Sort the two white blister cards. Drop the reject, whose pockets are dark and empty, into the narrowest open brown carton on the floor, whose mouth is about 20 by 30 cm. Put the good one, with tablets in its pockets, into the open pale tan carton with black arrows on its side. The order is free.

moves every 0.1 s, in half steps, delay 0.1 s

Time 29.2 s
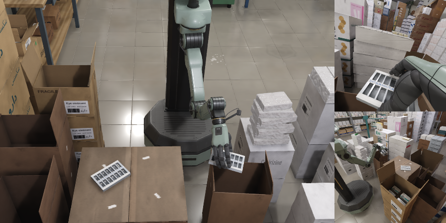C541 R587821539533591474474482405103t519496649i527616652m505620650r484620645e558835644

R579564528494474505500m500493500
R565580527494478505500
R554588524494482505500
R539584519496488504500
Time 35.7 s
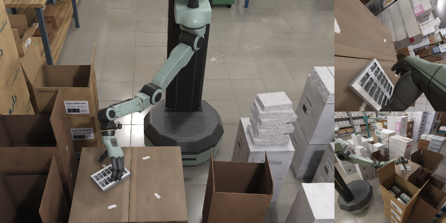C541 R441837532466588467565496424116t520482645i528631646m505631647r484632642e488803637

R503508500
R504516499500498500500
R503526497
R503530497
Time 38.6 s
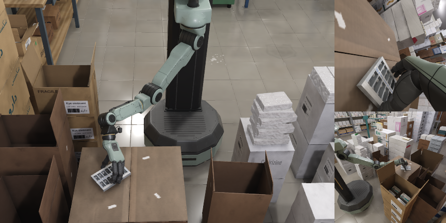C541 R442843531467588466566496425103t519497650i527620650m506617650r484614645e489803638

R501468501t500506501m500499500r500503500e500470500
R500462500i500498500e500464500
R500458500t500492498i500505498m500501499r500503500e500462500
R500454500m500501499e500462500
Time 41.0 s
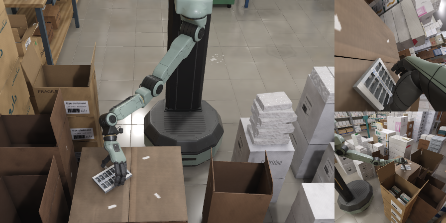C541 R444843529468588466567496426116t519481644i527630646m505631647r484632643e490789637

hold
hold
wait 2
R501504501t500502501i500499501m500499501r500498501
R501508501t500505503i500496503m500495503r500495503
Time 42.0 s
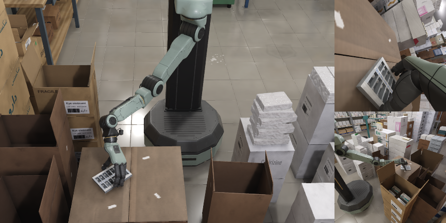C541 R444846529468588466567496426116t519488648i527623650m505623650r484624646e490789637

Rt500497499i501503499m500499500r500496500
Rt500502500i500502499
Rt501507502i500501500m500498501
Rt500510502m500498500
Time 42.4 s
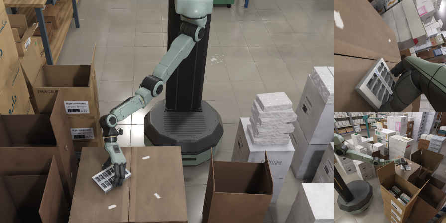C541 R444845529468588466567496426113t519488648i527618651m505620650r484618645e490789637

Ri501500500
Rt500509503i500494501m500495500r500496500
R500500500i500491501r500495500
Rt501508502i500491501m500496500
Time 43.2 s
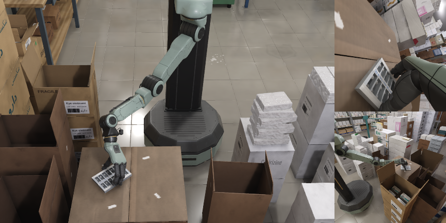C541 R444845529468588466567496426107t519490648i527617651m506614650r484613645e490789637

R500472500e500470500
R500466500e500468500
R500460500t500503500i501502498r500505500e501468501
R500454500e501466501
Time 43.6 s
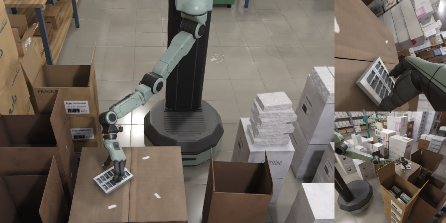C541 R444839529468588466567496426092t520501651i526609653m506614650r484613645e490784637

R500458500t499492498i501511497m500504500e501464501
R500464500t499493498i500507498e500464500
R500466500r500501500e501464501
R500464500e501464501
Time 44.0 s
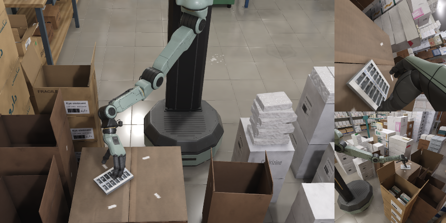C541 R444830529468588466567496426102t519496650i527618651m506616650r484617646e490776637

R500464500e500464500
R500466500e500466500
R500508500e500500500
Re500522500
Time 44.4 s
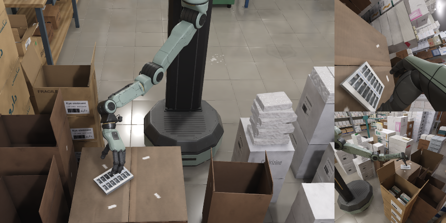C541 R444822529468588466567496426104t519495649i527617650m506617650r484618646e490768637

hold
hold
hold
hold
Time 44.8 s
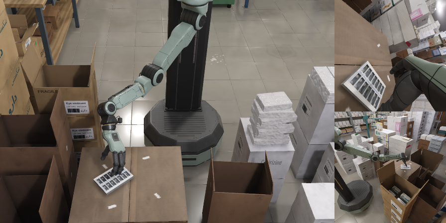C541 R444825529468588466567496426104t519495649i527617650m506617650r484618646e490771637

R500500500
Re500508500
hold
Re500516500
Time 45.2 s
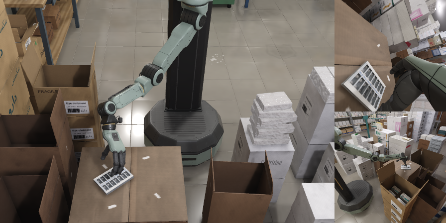C541 R444825529468588466567496426104t519495649i527617650m506617650r484618646e490772637

Re500522500
Re500526500
Re499524499
Re499526499
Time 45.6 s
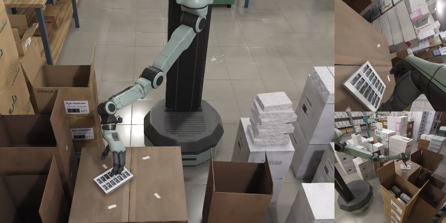C541 R444825529468588466567496426104t519495649i527617650m506617650r484618646e490776637

Re499528499
Re497528497
Re497530497
Re497530497
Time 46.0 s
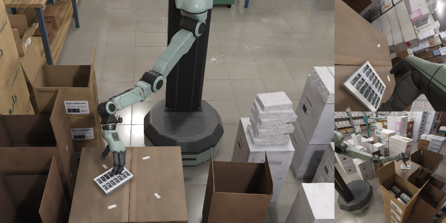C541 R444825529468588466567496426104t519495649i527617650m506617650r484618646e490782636

R500498500e496528496
Re496526496
Re496526496
Re496526496
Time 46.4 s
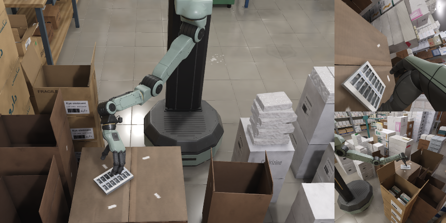C541 R444825529468588466567496426104t519495649i527617650m506617650r484618646e489789636

Re496526496
Re496524496
Re496522496
Re496522496
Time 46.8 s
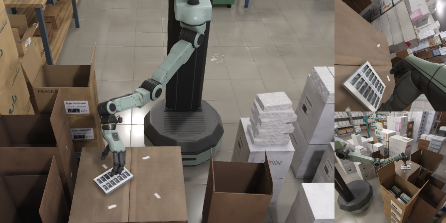C541 R444825529468588466567496426104t519495649i527617650m506617650r484618646e488795635

Re495522494
Re495522494
R500500500e495522494
Re495520494
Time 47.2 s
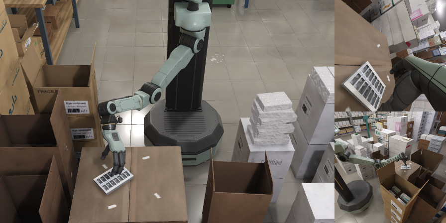C541 R444825529468588466567496426104t519495649i527617650m506617650r484618646e487800633

Re496518496
Re496514496
R500500500e497512497
Re499510499
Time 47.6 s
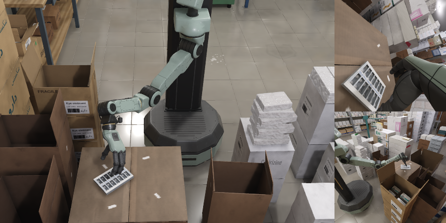C541 R444825529468588466567496426104t519495649i527617650m506617650r484618646e487804632

Re499508499
hold
R500502500
hold
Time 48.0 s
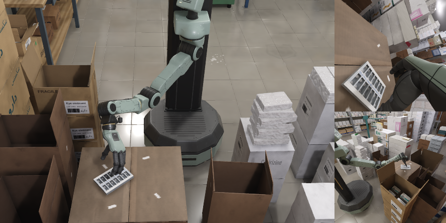C541 R444825529468588466567496426104t519495649i527617650m506617650r484618646e486805632

hold
hold
hold
R501508499501500499500t500496500i500503500m500504500r500504500
R504516499504500496500t500493499i500504500m500507500r500507500
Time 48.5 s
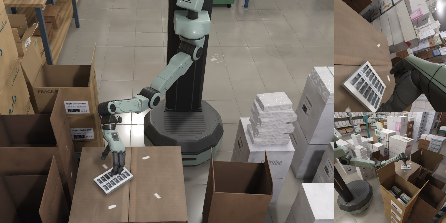C541 R444825529468588466567496426104t519495649i527618650m506617650r484618646e486805632

R506524497507500493500t501491498i500509498m500510499r500510499
R507532496508500490500t500489496i500510496m500510497r500510497
R509538498508500490500
R509538498509500492500
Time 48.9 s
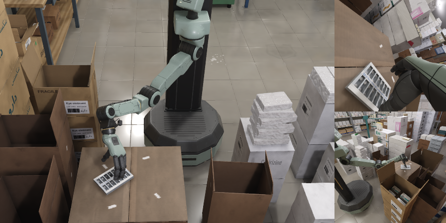C541 R446832529473592471567496426116t519483646i527628648m505629648r484629644e486803631

R507536496509500492500
R507534496506500492500
R506532497503500494500
R503528500503500497500t501501500
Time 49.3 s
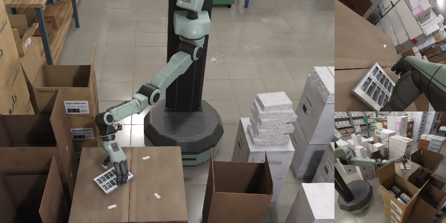C541 R447840528479595476567496426116t519480645i527630646m505631647r484632643e486798630

R500524500
R499518499
R500514500
R500510500
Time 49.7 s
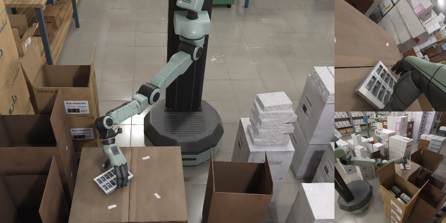C541 R448845528480595478567497426116t520481645i527630646m505631647r484632643e486797629

hold
hold
hold
Rt500505502i500497502m500496502r500496502
Rt500508503i500494503m500493502r500493503
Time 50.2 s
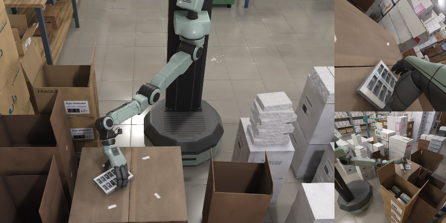C541 R448846528480595477567497426116t520482645i527630646m505631647r484632643e486797629

Rt500511503i500491503m500490502r500490502
Rt500510502i500489502m500490501r500490501
Rt500501501i500499501m500501501r500497500
Rt500492498i500498501m500498501r500499500
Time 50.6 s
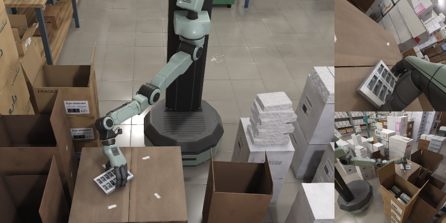C541 R447846528480595477567497426108t520493648i527620649m506620649r484620645e486798629

Rt500493498i500496501m500498500r500497500
Rt500504501i500490501m500493500r500497500
Rt500513504i500491500m500492500r500490500
Rt500516504m500493500
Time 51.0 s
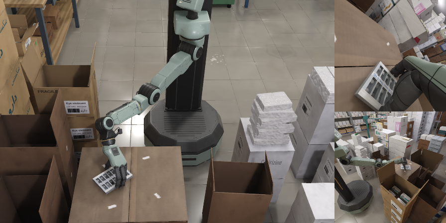C541 R447846528480595477567497426110t520487647i527615652m506617650r484618645e486798629

Rt500514504i500491500m500494500
R503498500i500491500r500497500
R503492500r500498500
R501488501
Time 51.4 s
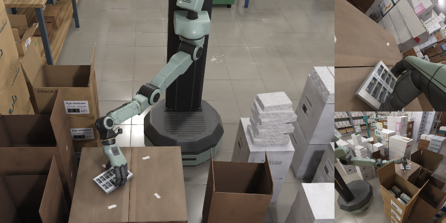C541 R448845528479595477567497426107t519489648i527614650m506615650r484610645e486798629

R501482501
R504478504
R505476506
R505476506
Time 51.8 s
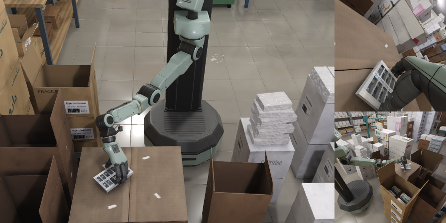C541 R448841529479595477567497426107t520489648i527614650m506615650r484609645e486799630

R507478505
R506484503
R503492503
R501496501
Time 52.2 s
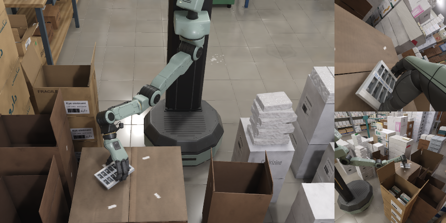C541 R449837530479595477567497426107t520489648i527614650m506615650r484609645e486801630

hold
hold
hold
hold
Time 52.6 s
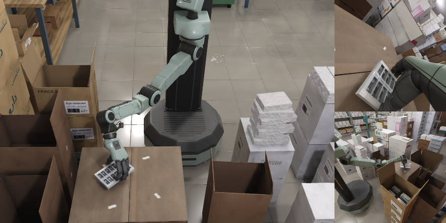C541 R449837530479595477567497426107t520489648i527614650m506615650r484609645e486801630

R500492500
R500478500t501512503i499491501e499478499
R500462500e500460500
R500452500e500452500
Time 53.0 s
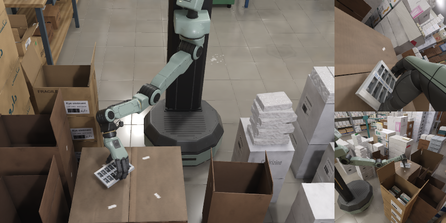C541 R449833530480595478567497426107t520489648i527614650m506615650r484609645e486799630

R501456501e500454500
R500466500e500464500
R500480500
hold
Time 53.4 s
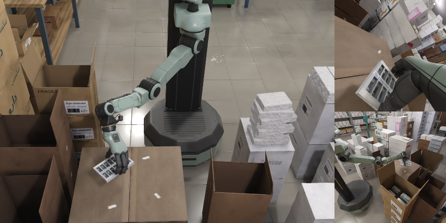C541 R449825530479595477567497426107t521489648i527614650m505615650r484609645e486789630

R500500500t499512503m500496500
hold
hold
hold
R500496500
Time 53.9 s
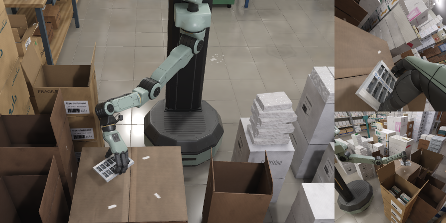C541 R449825530480595477567497426107t520488648i527614650m505615650r484609645e486789630

R500488500e500486500
R500482500e500478500
R501476501t499511503i500490501e500476497
R501472501e500472500
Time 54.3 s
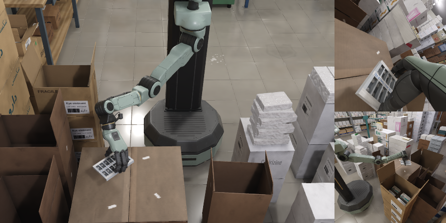C541 R449822530480595477567497426107t520488648i527614650m505615650r484609645e486786630

R500464500e500464500
R500460500e499458499
R500454500e499454499
R500448500e499452499
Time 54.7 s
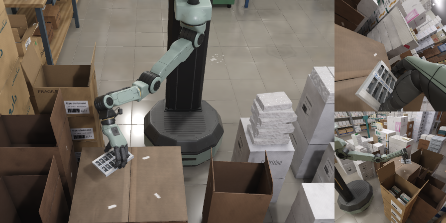C541 R449813530480595477567497426107t519488648i527613650m505614650r484609645e486778630

R501444501i500492501e499450499
R501448501e499452499
R500452500e499452499
R500454500e499452499
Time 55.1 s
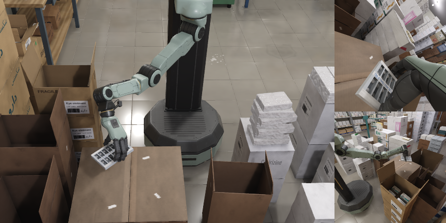C541 R449802530480595478567497426107t519488648i527613650m505614650r484609645e486768630

R500456500e500454500
R500456500e500456500
R500458500e500456500
R500456500e500454500
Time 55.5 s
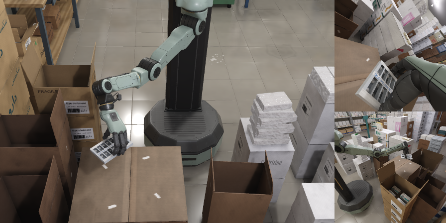C541 R449792530480595477567497426107t519488648i527613650m505614650r484609645e486758630

R500456500e500454500
R500454500e500454500
R501454501e500454500
R501452501e500454500
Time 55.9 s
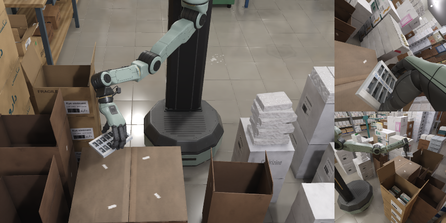C541 R449782530480595477567497426107t519488648i527613650m505614650r484609645e486748630

R501454499e500454500
R501456499e500454500
R500456500e500456500
R500456500e500456500
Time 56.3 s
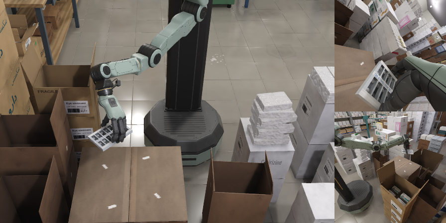C541 R450772530480595477567497426107t519488648i527613650m505614650r484609645e486737630

R500454500e500454500
R501454501e500454500
R501454501e500454500
R500456500e500454500
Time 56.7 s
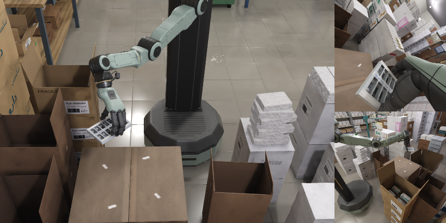C541 R450761530480595478567497426107t519488648i527613650m505614650r484609645e486728630

R500456500e500454500
R500456500e500456500
R500454500e500456500
R500456500e500456500
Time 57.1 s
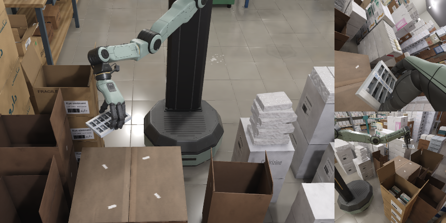C541 R449752530480595477567497426107t519488648i527613650m505614650r484609645e486718630

R501458501e500456500
R501454501e500454500
R500454500e500454500
R500454500e500454500
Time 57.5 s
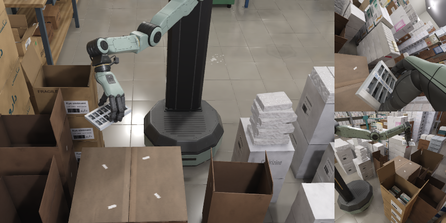C541 R449742530480595477567497426107t519488648i527613650m505614650r484609645e486708630

R500456500e500454500
R500454500e500454500
R501458501e500456500
R501462501e500460500
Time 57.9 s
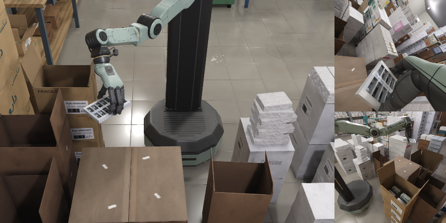C541 R449732530480595477567497426107t519488648i527613650m505614650r484609645e486698630

R500470500e500462500
R500476500e499472499
R501484501e499484499
R500490500
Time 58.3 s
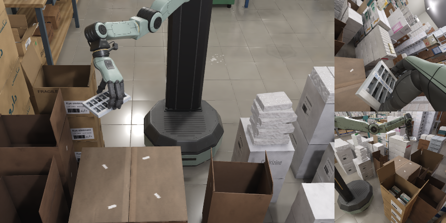C541 R449726530480595477567497426107t519488648i527613650m505614650r484609645e486690630

hold
hold
R501496501
hold
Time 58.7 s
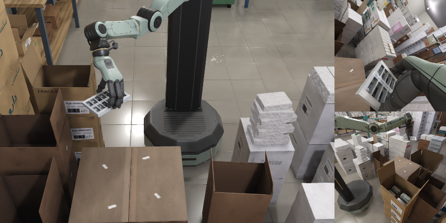C541 R449725530480595477567497426107t519488648i527613650m505614650r484609645e486689630

hold
R491502508500504500500
R479506516500508503500
R464510532497516506500
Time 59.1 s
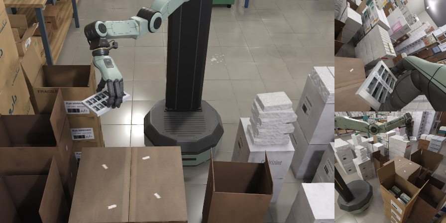C541 R448725531479595478565497424107t519488648i527613650m505614650r484609645e486690630

R452512546495522507500
R443518559495528507500
R436518569495534507500t501511503i500491501
R435520575498536507500
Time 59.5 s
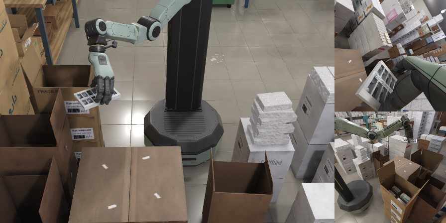C541 R437729542470593479550497413107t519488648i527613650m505614650r484609645e485705637

R437520576498536507500
R439520576497536506500
R439520576498538504500
R442520574500538503500
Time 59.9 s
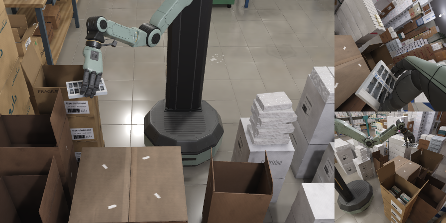C541 R422733560462591487524496403107t520488648i527613650m505614650r484609645e485720648

R444520572500536500500
R445520571500536500500
R448518571501538501500
R450518572501538501500
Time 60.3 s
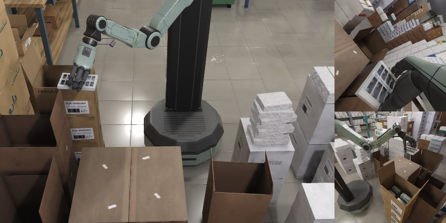C541 R410738576459591498495495400107t520488648i527613650m505614650r484609645e485728656

R451518568500536500500
R453518567501536499500
R454518566503538497500
R457518566503538497500
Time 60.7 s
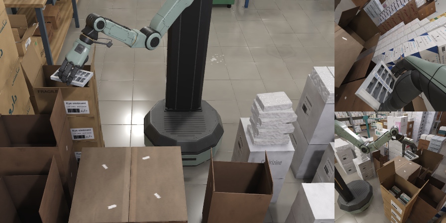C541 R399742592461592510467496406107t520488648i527613650m505614650r484609645e485732662

R460516563502536496500
R460516563500536494500t499511503i500492501
R461516562502536493500
R464518562500536492500
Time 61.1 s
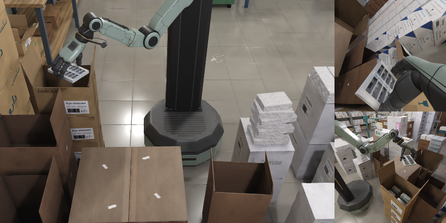C541 R390746607470593520442499419107t520488648i527613650m505614650r484609645e483733666

R467516559500536492500
R472516558501534489500
R472516558498534486500
R476518557497532484500
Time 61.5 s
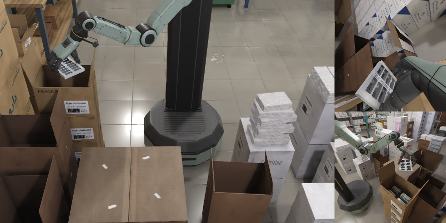C541 R384750621484595526422504437107t520488648i527613650m505614650r484609645e479731669

R479516557495532483500
R484516554494530481500
R486516553491530481500
R490516552490530480500
